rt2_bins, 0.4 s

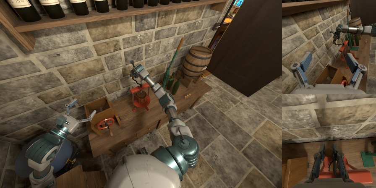R 744 -327 1069, 65 -2 -76, -4 -100 -1, 23. L 428 79 1275, 62 -78 -7, -72 -54 -43, 96. Base. Camera 65 -36 1698, 54 -31 -78, -50 -87 0

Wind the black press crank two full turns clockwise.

0 116 67 128 128 128 128 254 128 128 128 128 128 128 0 128 127 128
